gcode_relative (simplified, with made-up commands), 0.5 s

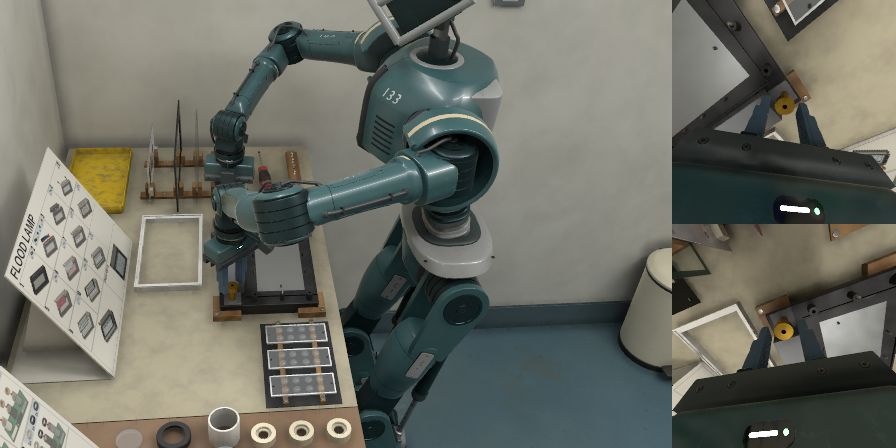R 418 -198 80, 0 0 -100, -99 13 0, 37. L 420 88 79, 0 0 -100, 74 67 0, 36. Base. Camera 428 1299 1124, -14 -79 -59, -99 13 7

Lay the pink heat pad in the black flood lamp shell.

T1 G91 G1 X-4.4 Y-69.5 Z54.7 A0.1 B-0.4 C2.4 S30.5
T2 G91 G1 X-42.2 Y-38.0 Z67.1 A-0.2 B-0.1 C22.8 S96.2
